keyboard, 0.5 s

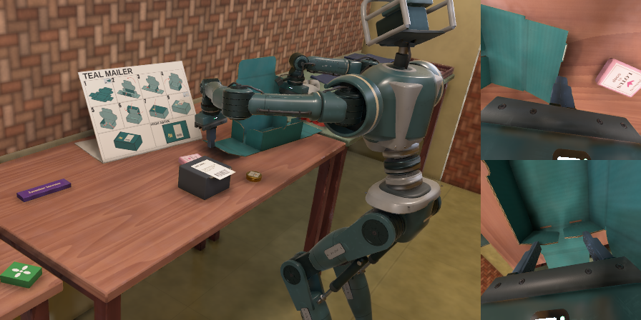R 268 636 1925, -2 100 -2, -74 0 68, 82. L -31 685 1641, 8 99 6, -70 10 -70, 0. Base. Camera 723, 4 41 91, 99 -10 0

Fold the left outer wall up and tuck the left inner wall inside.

L> d20 r26 w21 i11 l11
